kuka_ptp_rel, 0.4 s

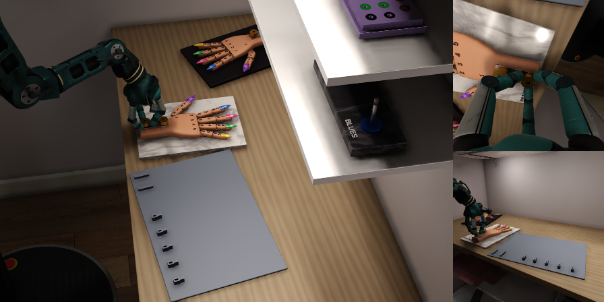R joints -36 6 81 -33 -63 -121, 414 176 66, -1 0 -100, -97 25 1, 22, tips 0 -19 153, 16 9 153, -18 10 153. Torso joints 828. Base. Camera 401 -1238 1389, 12 69 -72, 99 -16 0

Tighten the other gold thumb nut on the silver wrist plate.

PTP_REL {A1 -1.71, A2 10.07, A3 -14.05, A4 -4.00, A5 -26.46, A6 40.18}
GRIP(5.2)
SET_thumb({thumb_x 0.0, thumb_y 12.8, thumb_z -4.3})
SET_index({index_x -9.6, index_y -4.9, index_z -8.2})
SET_middle({middle_x 16.8, middle_y -9.9, middle_z -7.5})
